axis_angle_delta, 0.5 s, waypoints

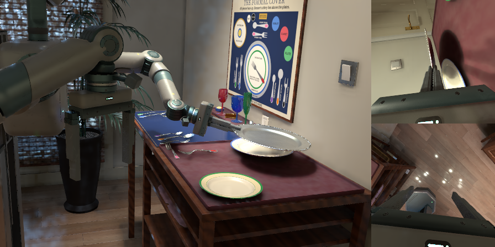R 275 -551 222, 0 0 -100, -77 -64 0, 128. L 769 43 128, 90 -37 -22, -20 8 -98, 3. Base. Camera 305 -1357 532, 17 95 -26, 98 -17 4

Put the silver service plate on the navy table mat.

right position: 0.0 0.0 0.0; rotation: -0.74 -0.67 -0.10 0.1
left position: -8.9 19.7 -0.2; rotation: 0.03 0.12 0.99 10.5; gripper: 0.0
base: 0.0 0.0 0.0
